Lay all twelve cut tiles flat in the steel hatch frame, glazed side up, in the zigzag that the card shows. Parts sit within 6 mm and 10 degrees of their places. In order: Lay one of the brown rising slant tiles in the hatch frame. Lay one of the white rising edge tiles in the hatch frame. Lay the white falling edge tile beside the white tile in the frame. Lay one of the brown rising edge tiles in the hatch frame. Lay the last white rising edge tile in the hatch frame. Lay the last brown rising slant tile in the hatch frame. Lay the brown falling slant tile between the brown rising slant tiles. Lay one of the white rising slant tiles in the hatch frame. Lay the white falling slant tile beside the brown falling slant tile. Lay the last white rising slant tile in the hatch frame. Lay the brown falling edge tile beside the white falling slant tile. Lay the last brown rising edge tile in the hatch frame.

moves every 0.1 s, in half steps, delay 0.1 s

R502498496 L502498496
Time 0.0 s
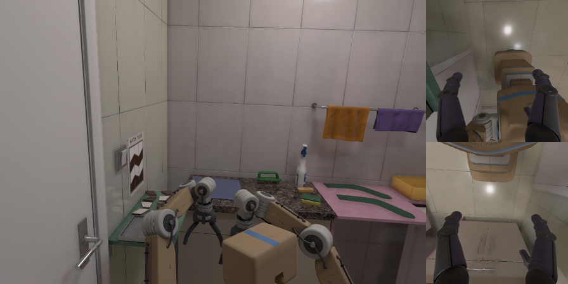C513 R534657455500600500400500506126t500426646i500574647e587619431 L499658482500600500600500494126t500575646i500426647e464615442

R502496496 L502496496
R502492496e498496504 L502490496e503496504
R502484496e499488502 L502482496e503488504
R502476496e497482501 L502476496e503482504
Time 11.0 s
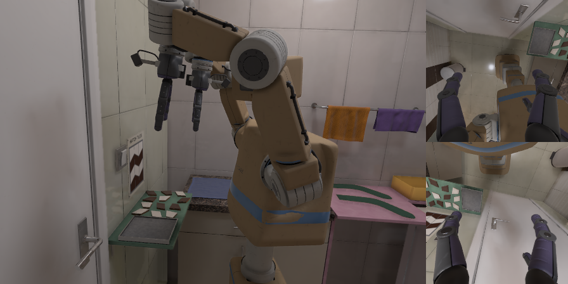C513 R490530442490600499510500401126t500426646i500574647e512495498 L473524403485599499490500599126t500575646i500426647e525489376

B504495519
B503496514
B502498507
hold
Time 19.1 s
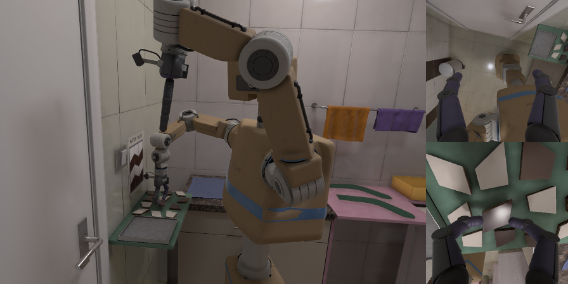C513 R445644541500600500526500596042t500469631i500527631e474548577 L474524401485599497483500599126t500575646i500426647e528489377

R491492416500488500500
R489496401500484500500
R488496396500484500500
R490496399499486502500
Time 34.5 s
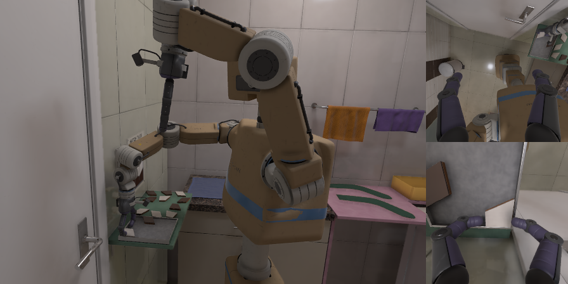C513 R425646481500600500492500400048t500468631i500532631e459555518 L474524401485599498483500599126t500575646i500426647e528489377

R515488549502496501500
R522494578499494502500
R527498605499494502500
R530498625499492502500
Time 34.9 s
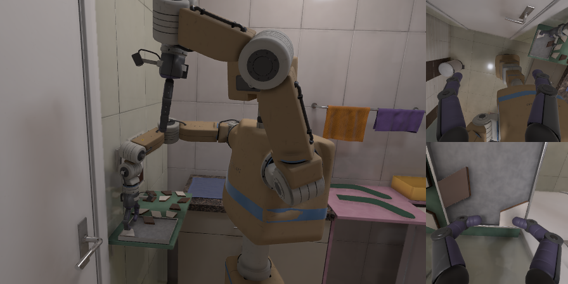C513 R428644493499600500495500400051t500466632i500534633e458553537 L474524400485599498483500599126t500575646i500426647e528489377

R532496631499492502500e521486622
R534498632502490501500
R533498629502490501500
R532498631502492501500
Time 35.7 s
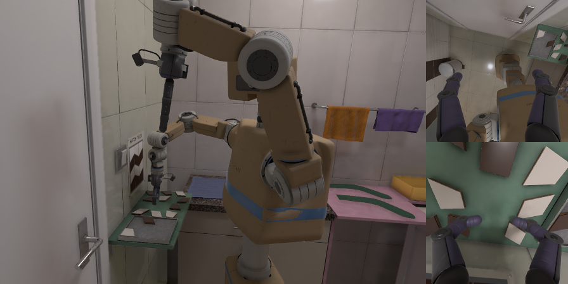C513 R440644545495600499508500400051t500466632i500534633e476551581 L474524401485599498483500599126t500575646i500426647e528489377

R523504585e548504542
R515504553502498501500e532504529
R509502525500498500500e513502509
R503500506
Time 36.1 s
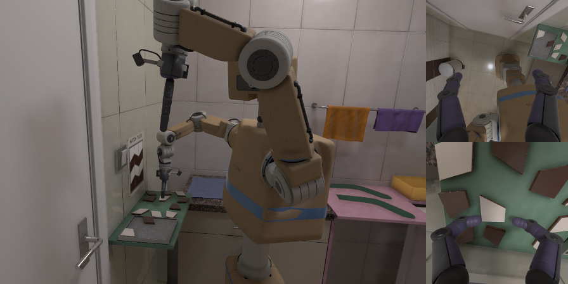C513 R444645564495600499512500401051t500466632i500534633e488552591 L474524401485599497483500599126t500575646i500426647e528489377

hold
R503498499502500501500
hold
hold
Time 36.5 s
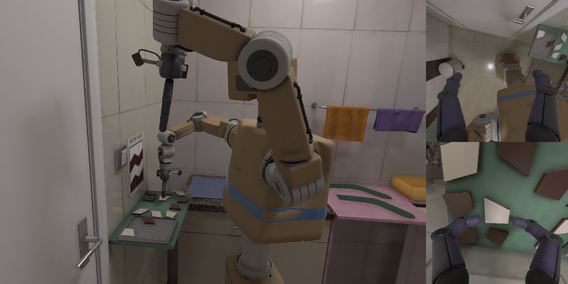C513 R444646565495600499512500401051t500466632i500534633e488552591 L474524401485599497483500599126t500575646i500426647e528489377

hold
hold
R503496495
R501496494
R501496494
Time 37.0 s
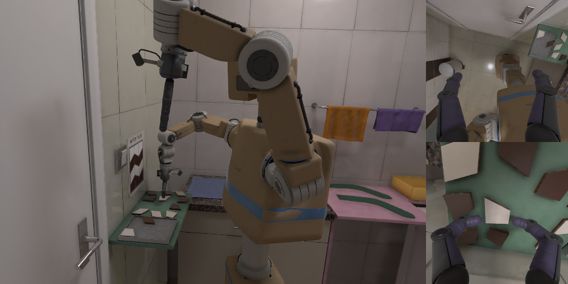C513 R444646565495600500512500401051t500466632i500534633e488552591 L474524401485599497483500599126t500575646i500426647e528489377

hold
hold
R503506499
R503514499
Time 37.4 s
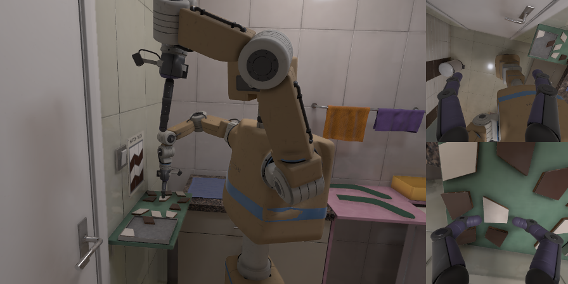C513 R444646565495600500512500401051t500466632i500534633e488552591 L474524401485599497483500599126t500575646i500426647e528489377

R503516499
R503514499t500506498i500494498
R504510497i500489498
R502504496t500504498i500494498
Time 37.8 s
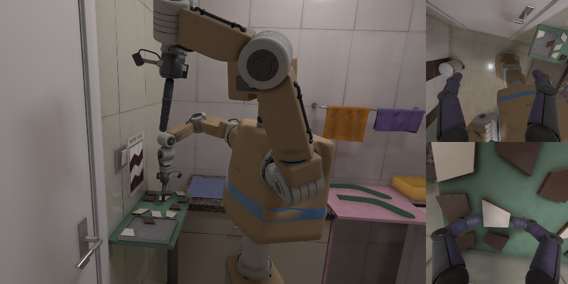C513 R444650565495600500512500401049t500467632i500533632e487553591 L474524401485599497483500599126t500575646i500426647e528489377

Rt500496501i500495499
R503498499t500498501i500497499
Rt500501500i500495498
Rt500503499
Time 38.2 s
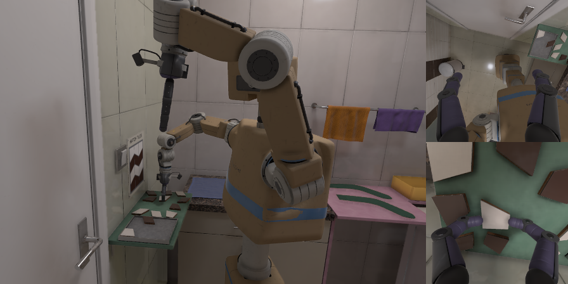C513 R444651565495600500512500401042t500468631i500526631e487554590 L474524401485599497483500599126t500575646i500426647e528489377

R503496499t500504498
R503490499
R504480497t500504498i500494498
R502470496t500504498
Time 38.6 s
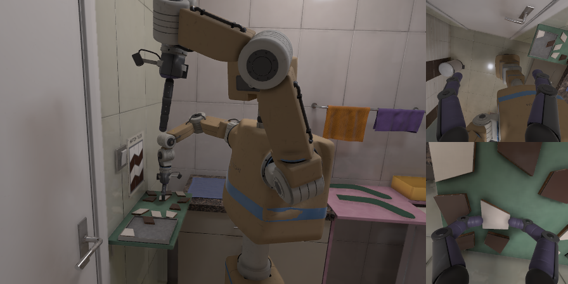C513 R444650565495600500512500401042t500468631i500527631e487553591 L474524401485599497483500599126t500575646i500426647e528489377

R502464492
R498468478
R493474458500504500500
R484486428500506500500
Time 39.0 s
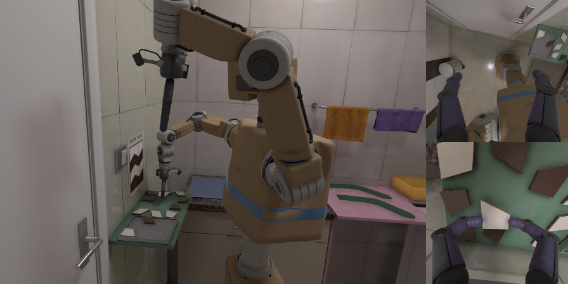C513 R443644562494600500512500401042t500468630i500527631e487551591 L474524401485599497483500599126t500575646i500426647e528489377

R480492403500508500500
R476496385498508499500e429492425
R474496379498510499500e430492415
R475496378500510500500e433498405
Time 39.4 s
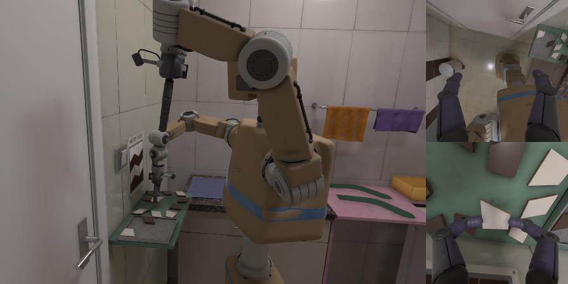C513 R438643541495600500506500400042t500468630i500527631e476550580 L474524401485599497483500599126t500575646i500426647e528489377

R476496376499510502500e441504398
R475498378499510502500e450504394
R475498378500510500500
R476496385500508500500
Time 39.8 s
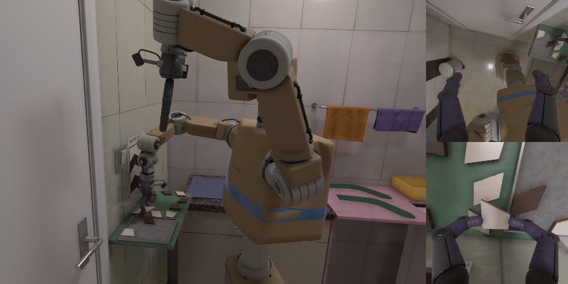C513 R431643512495600500497500400042t500468630i500527631e461550552 L474524401485599497483500599126t500575646i500426647e528490377

R479496396497508501500
R484498421
R489498449499504502500
R497498476
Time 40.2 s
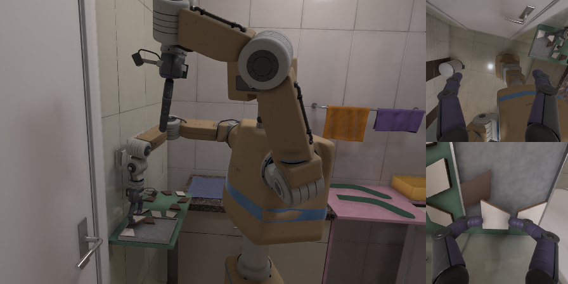C513 R427643495495600500493500400042t500468630i500527631e458552538 L474524401485599498483500599126t500575646i500426647e528489377

R501498494
hold
hold
R502498501
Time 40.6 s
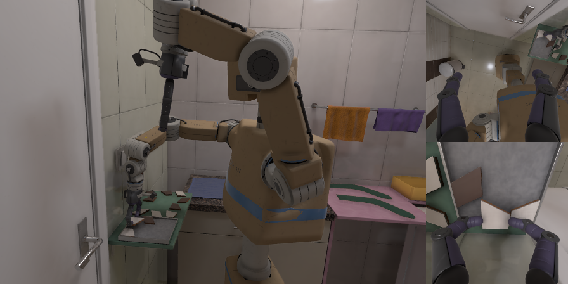C513 R427643493495600500492500400042t500468630i500527631e458552534 L474524401485599497483500599126t500575646i500426647e528489377

hold
hold
R504502500
R503506499500502500500
R503508499
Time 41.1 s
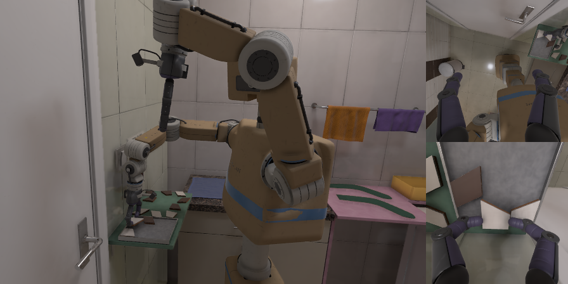C513 R427644493495600500492500400042t500468630i500527631e458553534 L474524401485599498483500599126t500575646i500426647e528489377

R503508499
R501506498
R499504497t500503499i500495499
R500502500t500501500i500498500
